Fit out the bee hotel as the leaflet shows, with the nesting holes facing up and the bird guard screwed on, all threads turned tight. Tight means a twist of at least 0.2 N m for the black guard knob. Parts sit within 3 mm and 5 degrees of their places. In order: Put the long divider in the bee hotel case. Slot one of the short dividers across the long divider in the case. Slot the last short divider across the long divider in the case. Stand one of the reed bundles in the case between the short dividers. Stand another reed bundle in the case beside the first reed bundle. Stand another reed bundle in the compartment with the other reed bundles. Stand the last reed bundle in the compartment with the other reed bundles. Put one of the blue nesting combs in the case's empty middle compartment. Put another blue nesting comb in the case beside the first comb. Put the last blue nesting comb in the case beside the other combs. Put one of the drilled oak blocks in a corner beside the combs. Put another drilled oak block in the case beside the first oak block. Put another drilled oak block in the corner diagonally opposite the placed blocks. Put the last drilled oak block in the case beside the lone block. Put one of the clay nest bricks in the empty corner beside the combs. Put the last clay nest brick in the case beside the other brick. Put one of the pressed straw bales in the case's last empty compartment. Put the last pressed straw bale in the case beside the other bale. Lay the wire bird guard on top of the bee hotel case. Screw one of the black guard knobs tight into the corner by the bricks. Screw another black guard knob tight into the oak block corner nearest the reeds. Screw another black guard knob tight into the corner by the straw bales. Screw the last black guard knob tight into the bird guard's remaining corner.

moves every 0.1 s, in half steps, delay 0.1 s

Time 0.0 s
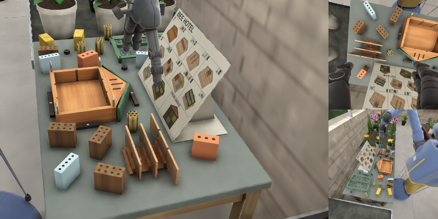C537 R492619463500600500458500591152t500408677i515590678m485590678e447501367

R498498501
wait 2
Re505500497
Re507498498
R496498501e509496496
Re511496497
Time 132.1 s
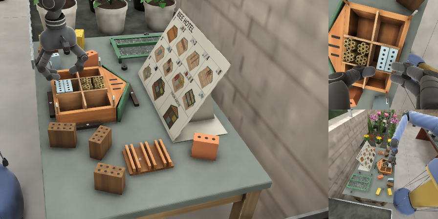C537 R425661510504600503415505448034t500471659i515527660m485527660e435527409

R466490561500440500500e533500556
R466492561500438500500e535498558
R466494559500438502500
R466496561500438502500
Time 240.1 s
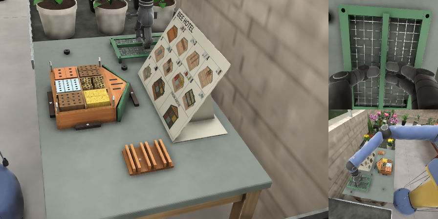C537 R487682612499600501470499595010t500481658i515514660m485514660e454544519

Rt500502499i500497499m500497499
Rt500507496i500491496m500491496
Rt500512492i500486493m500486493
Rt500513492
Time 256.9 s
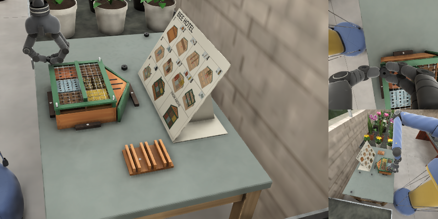C537 R407662531505600502599495516011t500482657i515515659m485515660e452528446

R498506500
R498506500
R498508500t500513494m500486493
R498508500
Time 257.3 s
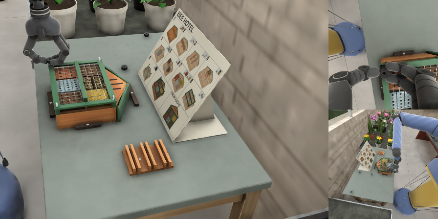C537 R408664531505600502599495516011t500482657i515515659m485515660e452529446

R496508501
R496504501
R498496500
hold
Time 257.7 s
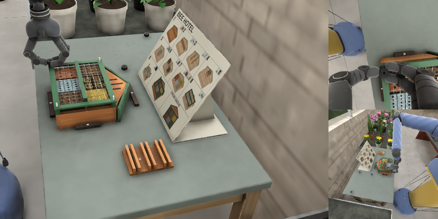C537 R408665532505600502599495516011t500481657i515514659m485514659e452530446

hold
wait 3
R498496498500518500500t500512494i500489494m500489494
R498496498500542500500t500511495i500490495m500490495
R498498500500564500500t500510495i500491495m500491495
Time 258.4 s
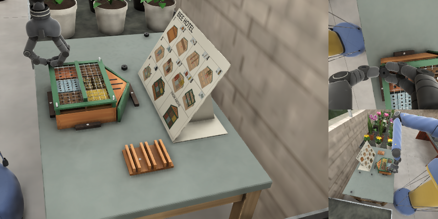C537 R408665532505600502599495510011t500481658i515514659m485514660e452530446

R498498500500582500500t500509496i500491496e501506496
R498498498500592502500i500492496m500492496
R498498498500594502500t500509496e497502495
R498498498500596500500t500509496
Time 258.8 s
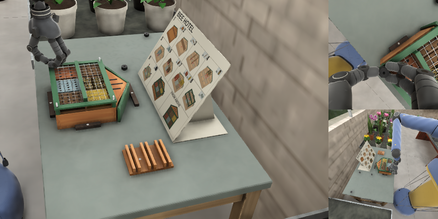C537 R408665532504600500590496456011t500481658i515514660m485514660e453532447

R498498498500598500500
R498498498500598500500e497506484
R497498497500598500500t500509496i500493496m500493496
R497498497500600500500e494506481
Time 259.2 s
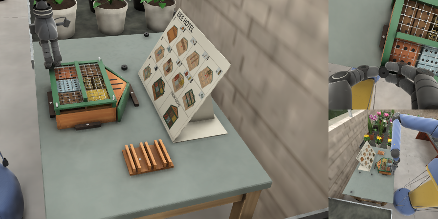C537 R408665532502600498539497408012t500480658i515514659m485514660e453532447

R497498497500600500500
R495498497500600500500e492508473
R495498495500600502500
R495498495500600502500e489506470
